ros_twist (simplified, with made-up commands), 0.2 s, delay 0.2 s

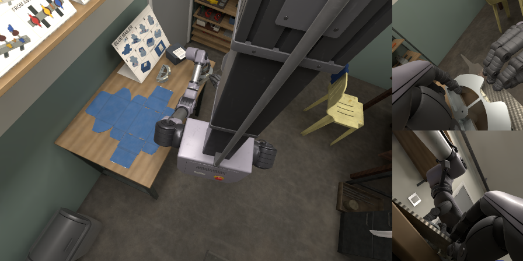R 656 73 838, 61 79 -6, -1 9 100, 0, tips 15 39 124, 21 53 125, 5 54 125, -11 54 122, -29 50 109. L 693 139 856, 1 0 -100, -76 64 -1, 51, tips 17 -1 126, 24 -90 127, 5 -44 73, -11 -40 65, -27 -38 58. Base. Camera -300 98 1940, 43 -1 -90, 20 -97 10

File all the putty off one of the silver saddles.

right_twist: {linear: {x: -0.002, y: -0.001, z: 0.001}, angular: {x: 0.00, y: 0.00, z: 0.00}}
right_gripper: {position: 0.000}
right_thumb: {thumb_x: 0.000, thumb_y: 0.000, thumb_z: 0.000}
right_index: {index_x: 0.000, index_y: 0.000, index_z: 0.000}
right_middle: {middle_x: 0.000, middle_y: 0.000, middle_z: 0.000}
right_ring: {ring_x: 0.000, ring_y: 0.000, ring_z: 0.000}
right_little: {little_x: 0.000, little_y: 0.000, little_z: 0.000}
left_twist: {linear: {x: 0.000, y: 0.000, z: 0.000}, angular: {x: 0.00, y: 0.00, z: 0.00}}
left_gripper: {position: 0.061}
left_thumb: {thumb_x: 0.000, thumb_y: 0.000, thumb_z: 0.000}
left_index: {index_x: 0.000, index_y: 0.000, index_z: 0.000}
left_middle: {middle_x: 0.000, middle_y: 0.000, middle_z: 0.000}
left_ring: {ring_x: 0.000, ring_y: 0.000, ring_z: 0.000}
left_little: {little_x: 0.000, little_y: 0.000, little_z: 0.000}
cmd_vel: {linear: {x: 0.000, y: 0.000}, angular: {z: 0.00}}
